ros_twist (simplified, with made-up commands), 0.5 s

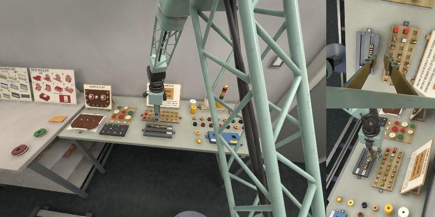R 639 322 75, -1 0 -100, 100 0 -1, 27. Camera 64 219 660, 76 8 -65, 11 -99 0

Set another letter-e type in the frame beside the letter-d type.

twist: {linear: {x: 0.165, y: -0.162, z: -0.001}, angular: {x: 0.00, y: 0.00, z: 0.00}}
gripper: {position: 0.027}
